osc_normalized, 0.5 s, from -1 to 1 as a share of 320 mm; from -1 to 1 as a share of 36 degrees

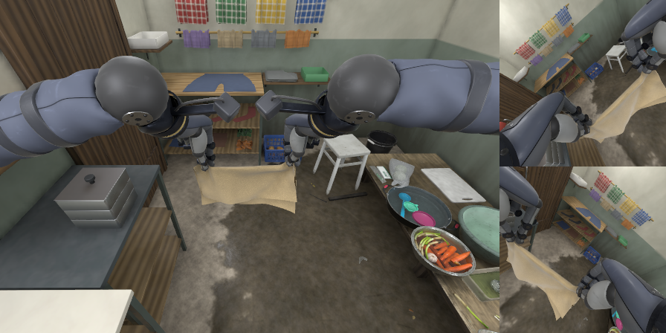R 490 -87 438, 3 5 -100, 99 15 4, 0, tips 18 48 121, 17 60 127, 3 45 121, -10 43 56, -22 42 51. L 490 89 437, 4 -5 -100, -99 16 -5, 0, tips 13 -40 125, 24 -49 125, 6 -52 126, -10 -43 56, -22 -42 51. Base. Head 0 40. Camera 135 -1 722, 77 0 -64, 0 -100 0

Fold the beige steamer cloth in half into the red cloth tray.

[0.000, 0.000, -0.002, 0.000, 0.000, 0.000, 1.00, 0.000, 0.000, 0.000, 0.000, 0.000, 0.000, 0.000, 0.000, 0.000, 0.000, 0.000, 0.000, 0.000, 0.000, 0.000, 0.000, 0.001, 0.000, 0.000, 0.000, 0.000, 1.00, 0.000, 0.000, 0.000, 0.000, 0.000, 0.000, 0.000, 0.000, 0.000, 0.000, 0.000, 0.000, 0.000, 0.000, 0.000, 0.000, 0.000, 0.001, 0.000, 0.000]
